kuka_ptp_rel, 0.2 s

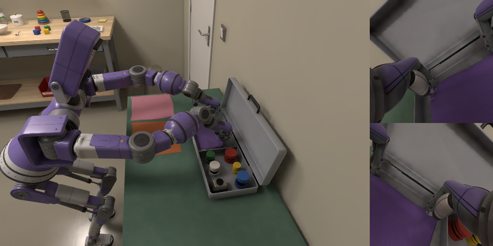R joints 122 16 -82 53 -128 57 -136, 783 -88 839, 15 0 -99, 99 1 15, 0, tips 16 39 123, 23 47 125, 7 46 125, -10 43 56. L joints 127 17 -95 53 61 -52 48, 783 95 838, 15 0 -99, -99 0 -15, 0, tips 16 -39 124, 24 -50 126, 6 -50 124, -10 -43 56. Torso joints 261. Base. Camera 456 -856 1613, 13 76 -64, 99 -17 0

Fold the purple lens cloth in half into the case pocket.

R: PTP_REL {A1 -0.28, A2 -0.78, A3 0.00, A4 -1.85, A5 0.22, A6 -0.93, A7 -0.84}
L: PTP_REL {A1 -0.51, A2 -0.97, A3 0.13, A4 -1.93, A5 0.22, A6 0.67, A7 -0.87}
